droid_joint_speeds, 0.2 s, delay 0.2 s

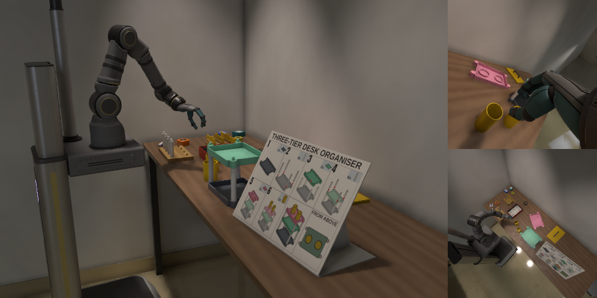R joints -4 13 20 132 100 -65 -31, 436 -19 194, 28 -28 -92, 38 -84 38, 32, tips 12 17 104, 18 62 105, 4 61 105. Torso joints 572. Base. Camera -263 -1693 580, 42 87 -26, 90 -44 -2

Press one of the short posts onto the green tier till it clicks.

[-0.09, -0.07, 0.20, 0.01, 0.33, 0.34, -0.52, 0.61, 0.000, 0.000, 0.000, 0.000, 0.000, 0.000, 0.000, 0.000, 0.000, 0.000, 0.000, 0.000, 0.00]
